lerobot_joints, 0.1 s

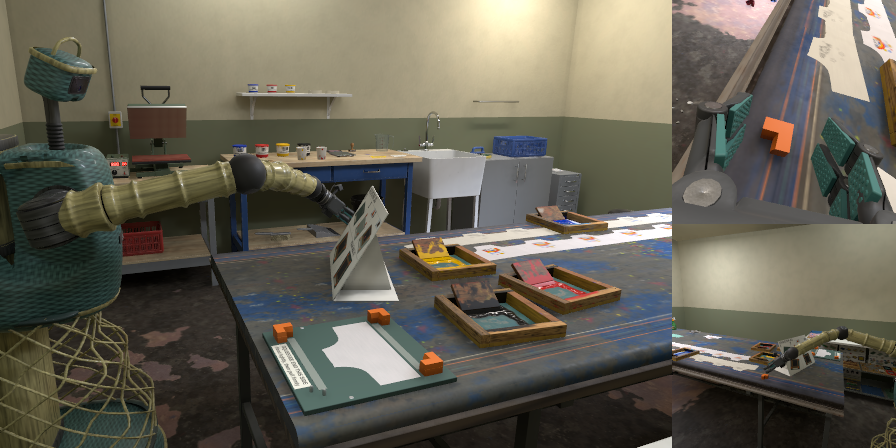R joints 103 1 65 66 61 50 77, 1022 218 97, 77 12 -63, 16 -99 1, 73. Torso joints 508. Base. Camera 472 -1653 597, 24 94 -26, 97 -25 1
{"j1.pos": 103.4, "j2.pos": 0.6, "j3.pos": 65.4, "j4.pos": 66.3, "j5.pos": 60.5, "j6.pos": 49.7, "j7.pos": 76.6, "grip.pos": 65, "t1.pos": 507.8, "forward.pos": 0.0, "left.pos": 0.0, "turn_left.pos": 0.0}

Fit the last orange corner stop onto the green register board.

{"j1.pos": 102.4, "j2.pos": 0.0, "j3.pos": 65.1, "j4.pos": 64.6, "j5.pos": 60.4, "j6.pos": 48.9, "j7.pos": 76.1, "grip.pos": 65, "t1.pos": 507.7, "forward.pos": 0.0, "left.pos": 0.0, "turn_left.pos": 0.0}
